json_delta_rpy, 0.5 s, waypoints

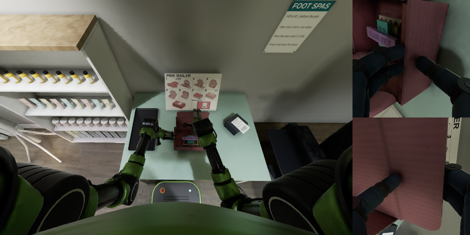R 531 -119 251, 88 -1 -47, 47 -1 88, 32, tips 0 -22 146, 12 27 147, -12 28 147. L 453 29 75, -1 -74 -67, 2 67 -74, 12, tips 0 13 144, 12 -16 146, -12 -16 146. Base. Head 0 60. Camera 99 0 976, 50 0 -87, 0 -100 0

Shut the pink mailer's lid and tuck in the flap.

{"right": {"position": {"x": -13.3, "y": 0.5, "z": -0.7}, "rotation": {"roll": 0.0, "pitch": -2.2, "yaw": 0.0}, "grip": 0.19, "thumb": {"thumb_x": 0.0, "thumb_y": 8.4, "thumb_z": 0.1}, "index": {"index_x": 0.0, "index_y": -0.2, "index_z": -0.1}, "middle": {"middle_x": 0.0, "middle_y": 0.6, "middle_z": -0.1}}, "left": {"position": {"x": -0.5, "y": -0.2, "z": -7.6}, "rotation": {"roll": 0.3, "pitch": 0.1, "yaw": 0.1}, "grip": 0.00, "thumb": {"thumb_x": 0.0, "thumb_y": -1.2, "thumb_z": -0.4}, "index": {"index_x": 0.0, "index_y": 4.6, "index_z": -0.8}, "middle": {"middle_x": 0.0, "middle_y": 4.5, "middle_z": -0.8}}, "base": {"forward": 0.1, "left": 0.0, "turn_left": 0.0}}
